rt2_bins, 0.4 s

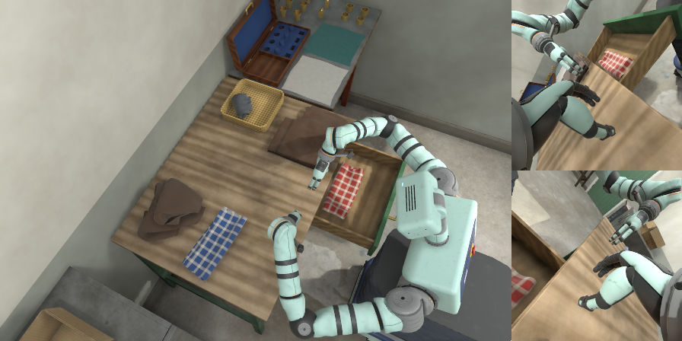R 561 -103 887, 12 -1 -99, 9 100 0, 51, tips 12 8 104, 18 71 105, 3 71 105. L 574 107 887, 14 -1 -99, 7 100 0, 51, tips 13 -8 104, 18 -71 105, 3 -72 105. Base. Camera 410 578 2148, 26 -43 -86, -89 -45 -5

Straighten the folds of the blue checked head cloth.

0 128 127 128 129 128 128 94 128 128 128 128 128 128 128 128 128 128 126 128 129 128 128 93 128 128 128 128 128 128 128 128 128 128 161 128
